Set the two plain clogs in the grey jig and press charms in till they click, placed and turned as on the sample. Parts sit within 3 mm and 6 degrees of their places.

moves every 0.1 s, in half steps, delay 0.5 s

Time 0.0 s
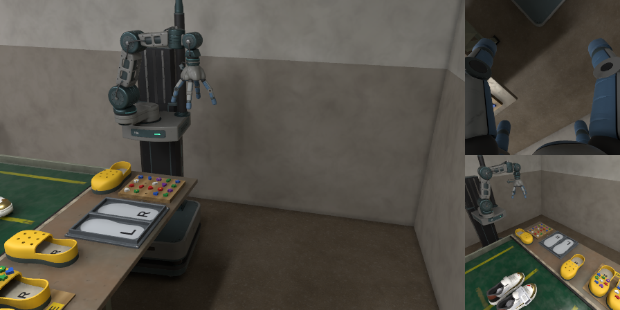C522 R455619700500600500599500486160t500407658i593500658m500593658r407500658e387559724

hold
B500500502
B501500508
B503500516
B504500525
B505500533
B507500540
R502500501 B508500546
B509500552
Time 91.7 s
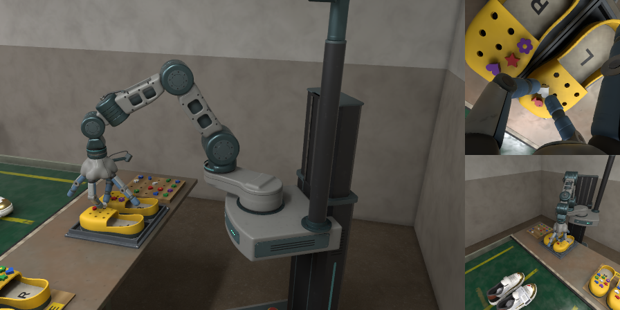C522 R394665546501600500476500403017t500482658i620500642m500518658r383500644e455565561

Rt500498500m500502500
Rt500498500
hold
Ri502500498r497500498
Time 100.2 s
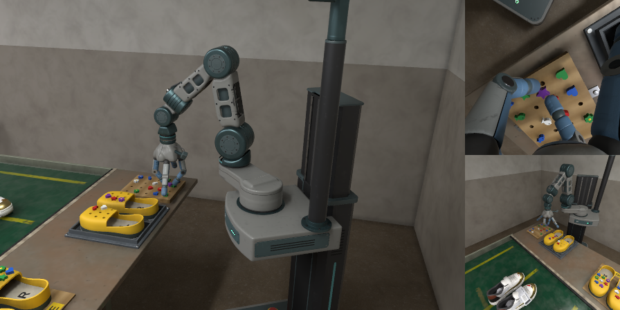C522 R440670601500600500400500502017t500482657i620500642m500518657r380500641e489557584

R416500386500478500500
R417500389500478500500e423512460
R416500391499478502500
R417500392499480502500
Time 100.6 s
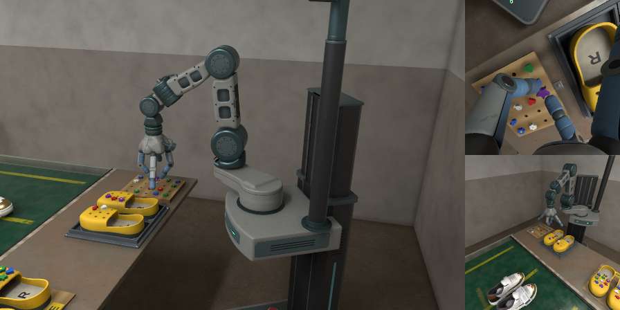C522 R428660586500600500400500491017t500482657i620500642m500518657r380500641e490556578

R421502394499484502500
R431508408499486502500
R457518441
R480526475499496502500
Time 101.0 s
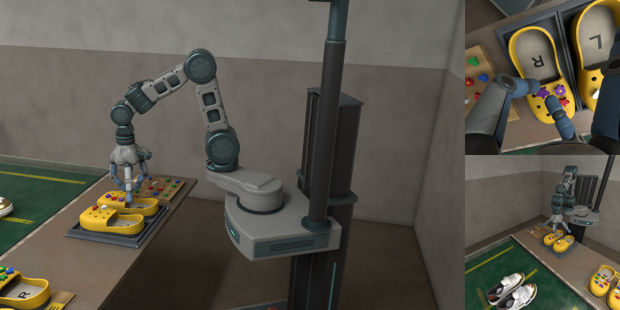C522 R410660562501600500403501476017t500482657i620500642m500518657r380500641e473558570

R493520496
hold
hold
hold
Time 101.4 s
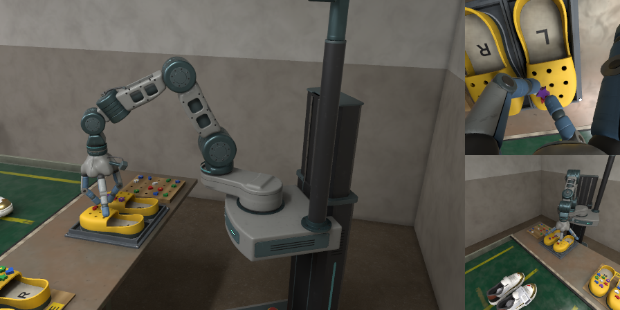C522 R394661541501600500407501464017t500482657i620500642m500518657r380500641e457562558

R503500499
R503500499500502500500
R503502499
R502504501
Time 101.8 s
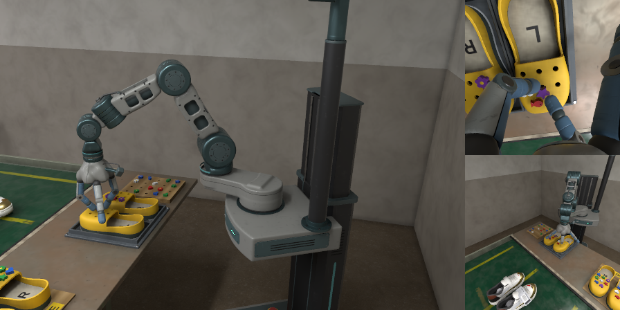C522 R393664539501600500407500464017t500482657i620500642m500518657r380500641e454564556

R500506500
R500506500
R500506500
R500506500m500498499
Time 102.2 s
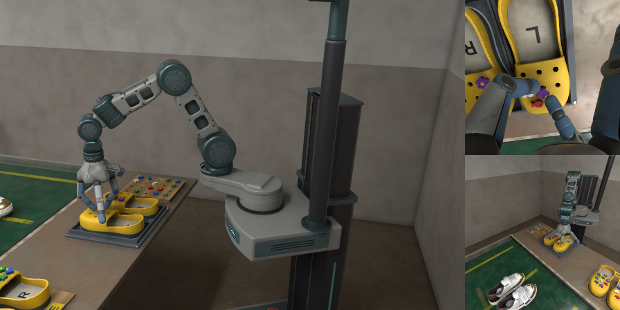C522 R393664539500600500407500464017t500482657i620500642m500518657r380500641e454564556

Rt500501500m500499500
Rt500499500m500501500
R500496500t500498500m500502500
R500492500t500499500m500501500
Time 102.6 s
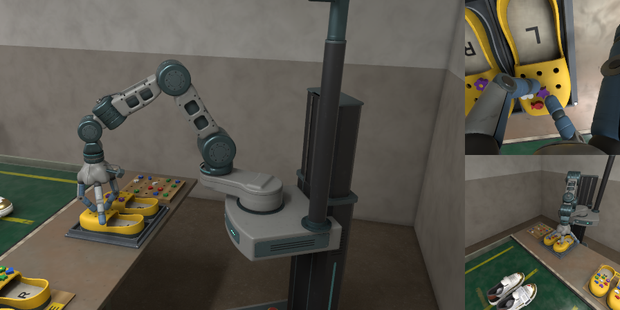C522 R393666539500600500406500465017t500482657i620500642m500518657r380500641e453564555

R500488500t500498500m500502500
R500488500t500498500i502500498r498500499
R500492500t500498500i503500497r497500498
Ri503500497m500501500r497500497
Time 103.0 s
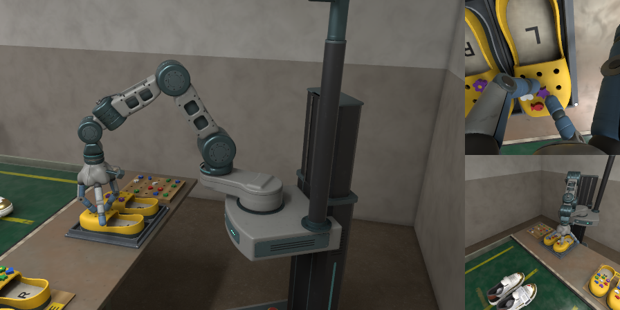C522 R393666539500600500406500465018t500482658i620500642m500519658r380500641e453565555

hold
Ri502500498
Rt500506500m500495500r499500499
hold
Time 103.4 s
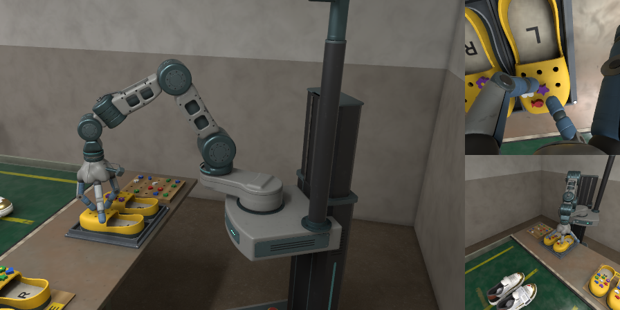C522 R393664539500600500406500465022t500479658i621500641m500521658r379500641e454564556

Rt500506500m500495500
Rt500506500m500495500
Rt500506500m500495500
Rt500506500m500495500
Rt500506500m500495500
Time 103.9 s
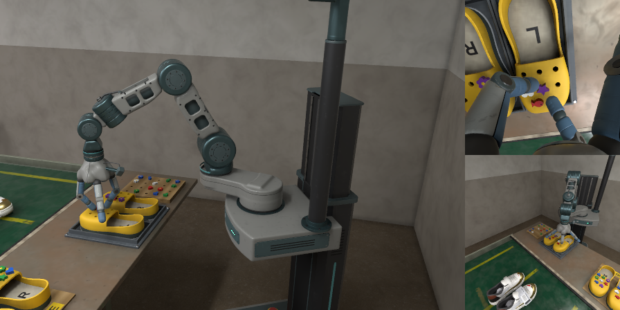C522 R393664539500600500406500465019t500481658i624500638m500519658r376500639e454564556

Rt500505500m500495500
Rm500495500
R499504502t500503498m500496498
R497508501t500504497i498500502m500494496r502500502
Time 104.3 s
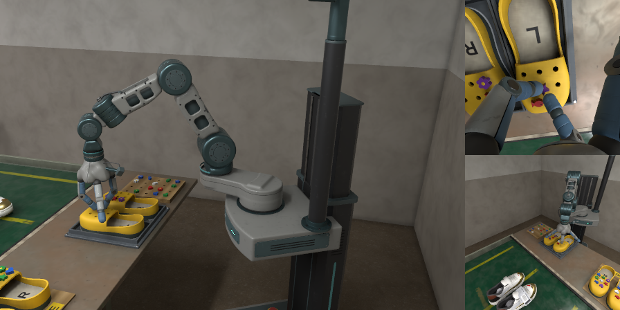C522 R393664539500600500406500465006t500489658i624500638m500514658r376500638e454564556

R497512501t500504498i497500503m500494497r503500503
R500514500t500505497i496500504m500492496r504500504
R500522500t500508496i495500505m500488494r505500505
R500526500t500509495i493500506m500486493r507500506
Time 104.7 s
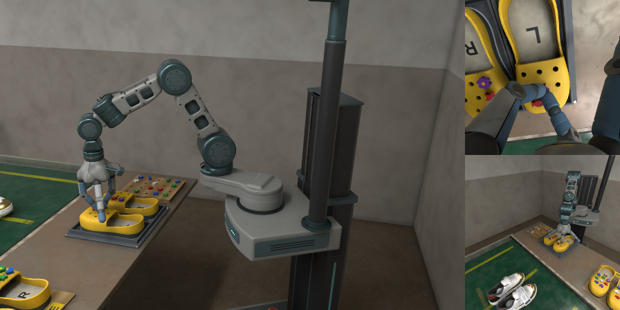C522 R393664540500600500407500464000t500493658i624500638m500509658r376500638e454564556

R500528500i492500506r508500506
Ri493500505m500487493r507500505
Ri495500504r505500504
Ri493500504r507500505
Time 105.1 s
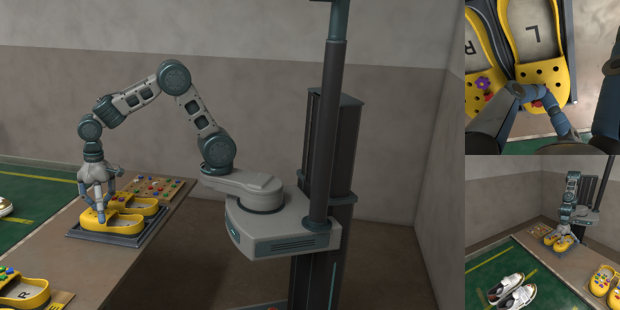C522 R393665540500600500406500465000t500494657i621500641m500509657r379500641e453564555

R502522501i494500504
R502508501r502500501
R503490507t500508496i497500502r499500499
R511478538t500503498i503500498m500493496r494500496
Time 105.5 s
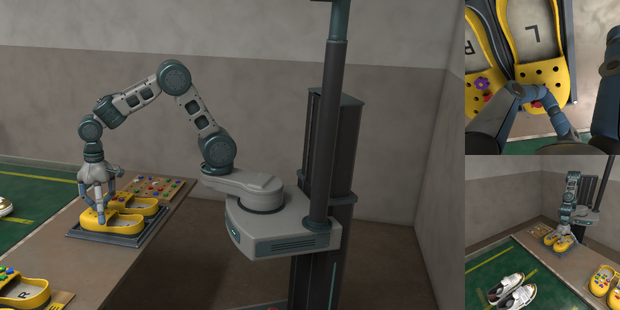C522 R393665540499600500406499465000t500494657i612500648m500508657r388500648e453564555

R519474577500502500500t500494500i510500493m500503499r489500492
R528486611500504500500t500488500i515500489m500510500r486500489
R532496628500504500500t500488500i515500488r489500491
R534500636500504500500m500508501r494500495
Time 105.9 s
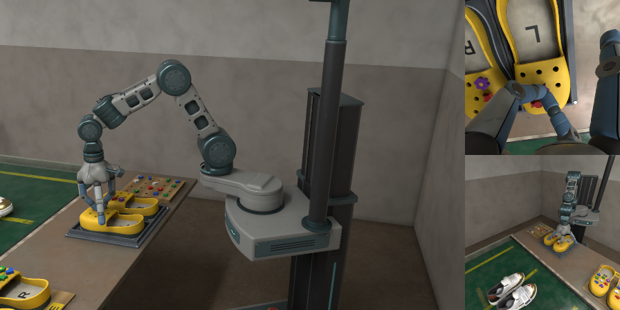C522 R393665540500600500407500464000t500494657i606500652m500508657r393500651e454564555

R534500636500504500500r496500496
R534500636501504498500r498500498e530502564
R535500634501504498500
R536502635500506500500
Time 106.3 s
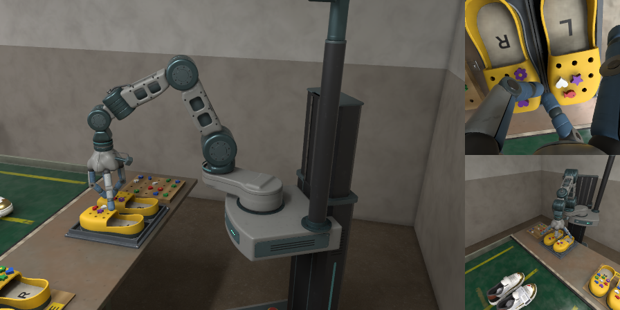C522 R397661557500600500406500466008t500487657i616500645m500513657r381500643e459562563

R535502634
R534500636502504501500
R532506630503504499500
R525538604503504499500
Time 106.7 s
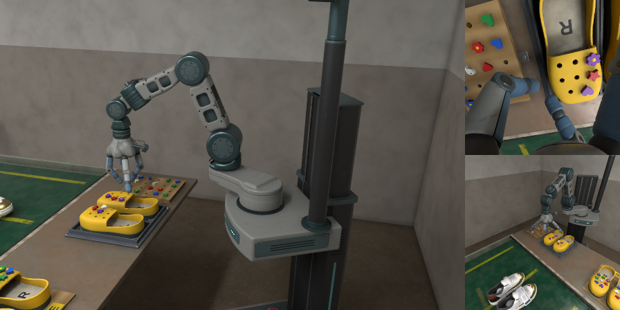C522 R405661586500600500405500469019t500481657i624500638m500519658r376500639e466561576

R518568571
R509570537
R502554511
R499528497
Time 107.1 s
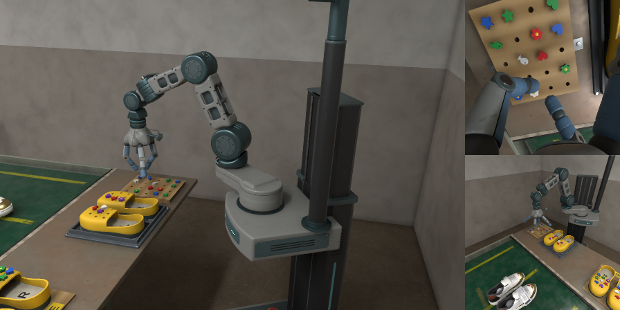C522 R412661615500600499404500472019t500481657i624500638m500519658r376500638e471562589

R499510497500502500500
hold
hold
R498508499
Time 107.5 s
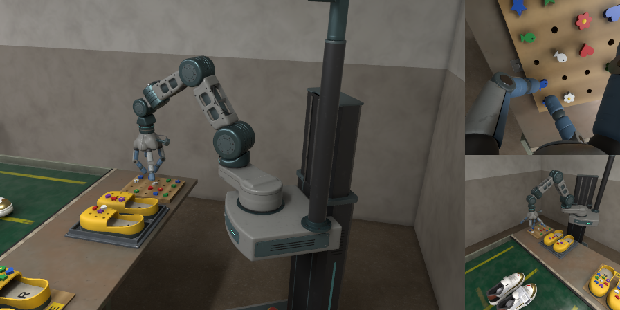C522 R416674628501600500404500473019t500481657i624500638m500519658r376500638e468567599

R498514499500502500500
R500516500500504500500
R501514498
R501508498
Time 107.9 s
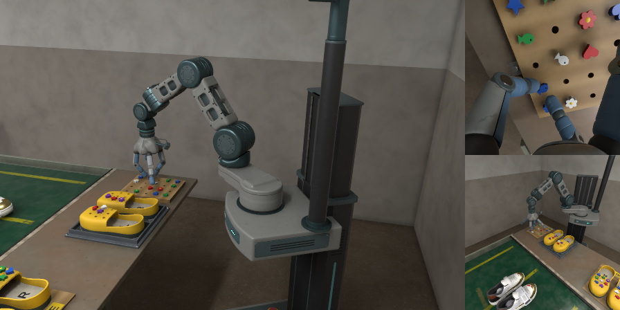C522 R416676628500600500404500474019t500481657i624500638m500519658r376500638e466569599

hold
hold
Rt500504500m500496500
hold
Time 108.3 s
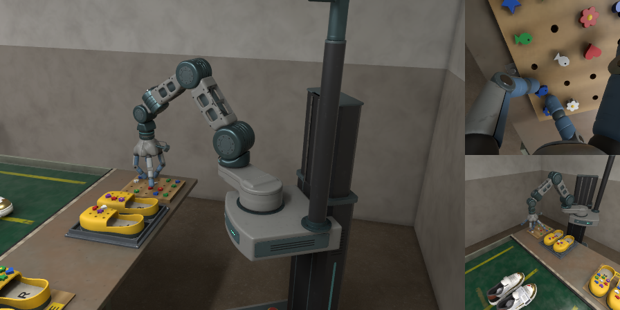C522 R415679628500600500403500475019t500481657i624500638m500518657r376500638e465570600

Rt500504500m500496500
Rt500504500m500496500
Rt500504500m500496500
Rt500501499m500498499
Ri497500503r503500503
Ri496500504m500498498r504500504
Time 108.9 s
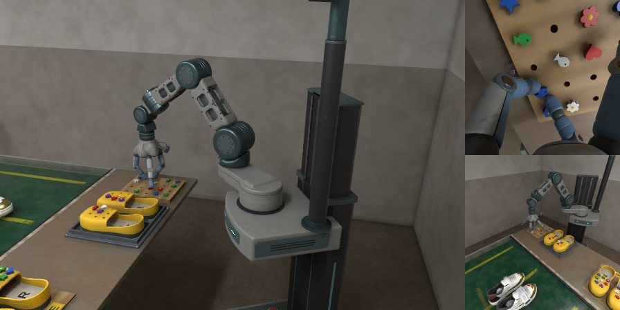C522 R415679628500600500403500475013t500484657i624500638m500516657r376500638e465570600

Ri495500504r505500504
R502500501i498500502r502500502
R502498501i499500501
Ri498500501r502500502
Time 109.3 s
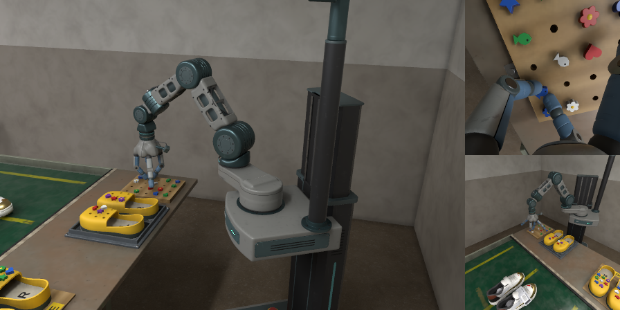C522 R415679628500600500403500475010t500485657i624500638m500514658r376500638e465570600

Ri499500500r501500500
Rr499500499
Ri499500501
Rr499500499
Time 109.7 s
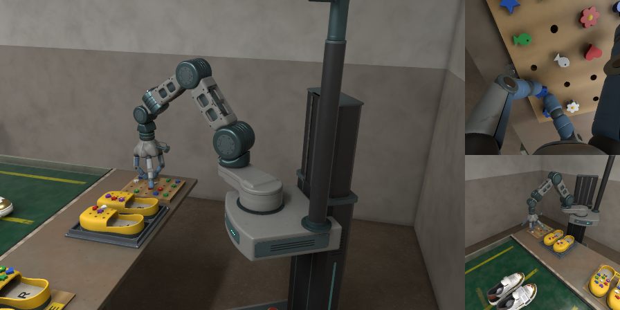C522 R415679628500600500403500475010t500485657i620500642m500514657r380500642e465570600

R498500499
hold
R499502497r502500501
Rr502500502
R500500500r502500502
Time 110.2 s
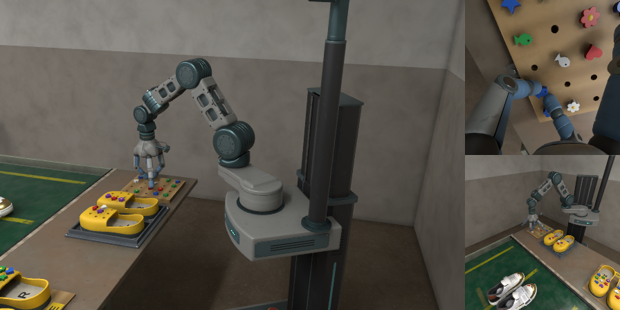C522 R415679628500600500403500475010t500485657i618500643m500514657r380500642e465570600

R500498500
Rr500500499
Rr498500498
hold
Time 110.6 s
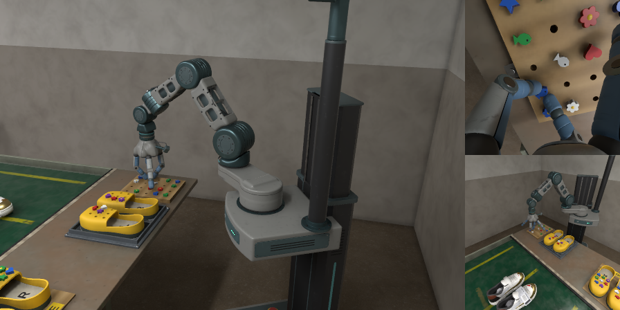C522 R415679628500600500403500475010t500485657i617500644m500514657r381500643e465570600

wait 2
R500498500
R500494500
R500492500
R500492500
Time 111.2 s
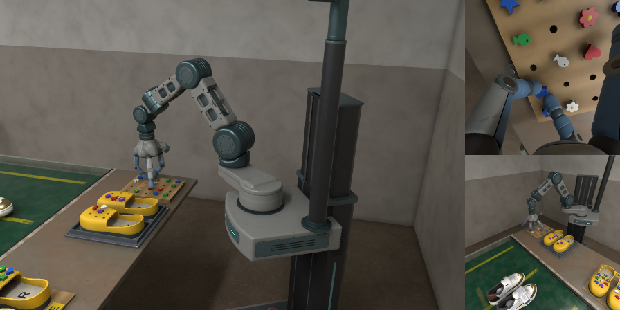C522 R415679628500600500403500475010t500485657i617500644m500514657r380500642e465570600

R500488500
R500474500
R499456497
R494430484500506500500
R487416465500512500500
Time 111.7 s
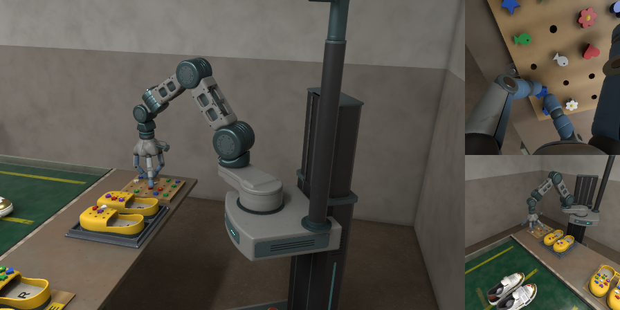C522 R415678628500600500403500475010t500485657i617500644m500514657r380500642e465569600

R472438429500520500500
R459474395500526500500e489488450
R451496378499530497500e477494447
R452500376498534499500e471496445
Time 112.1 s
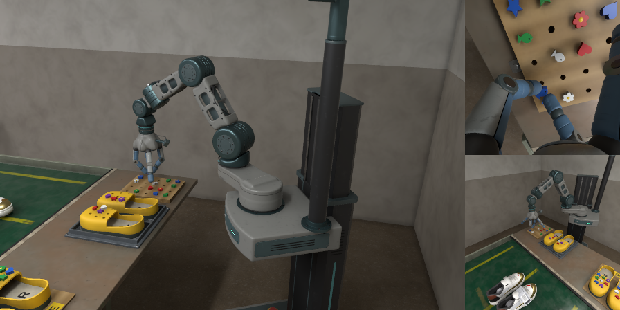C522 R415671627500600500403500476010t500485657i617500644m500514657r380500642e467567598

R452500376500534500500e469498444
R453500377500532500500
R456502384500526500500
R459506397499520502500
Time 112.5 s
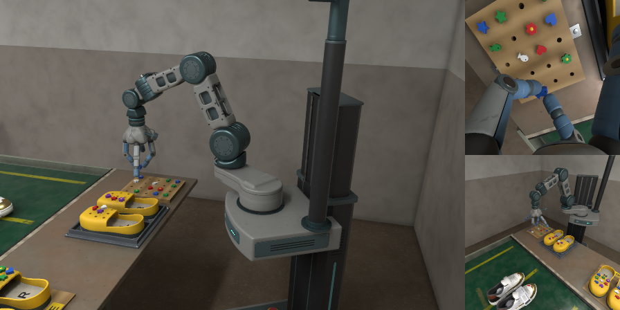C522 R408660610500600500400500492010t500485657i617500644m500514657r380500642e469563589

R474518433497512501500
R488526471498506499500t500502500m500498500
R497520493
R498508499499500502500
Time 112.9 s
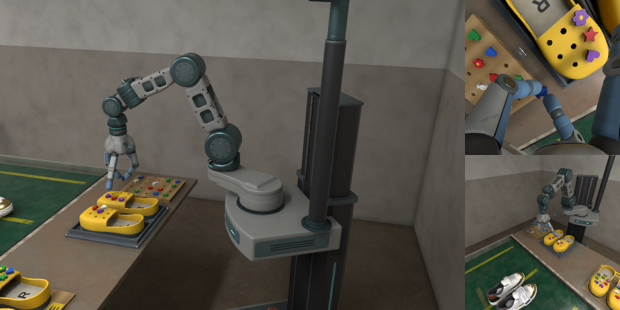C522 R397660582501600501402501518010t500485657i617500644m500514657r380500642e461562574

hold
Rm500497498
R502500501
R502500501
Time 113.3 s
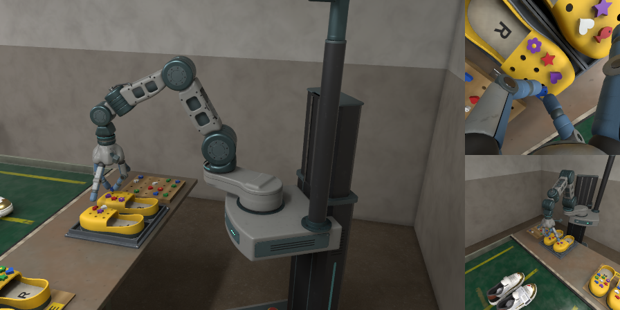C522 R394664572501600500403501524010t500485657i617500644m500514657r380500642e456564570

R502500504500498500500
R501502503
hold
R500504500
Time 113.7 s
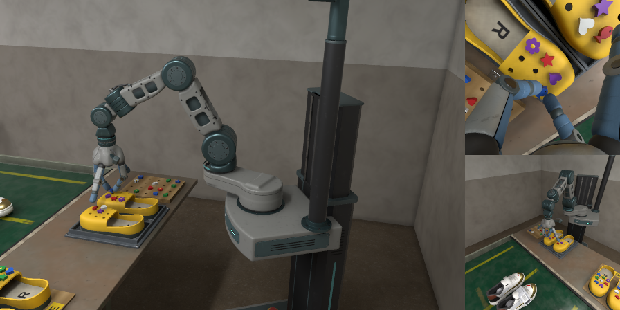C522 R393664572500600500403500524010t500486657i617500644m500514657r380500642e456564570

R500506500
R500508500
R500506500m500498500
Rt500501500m500499500
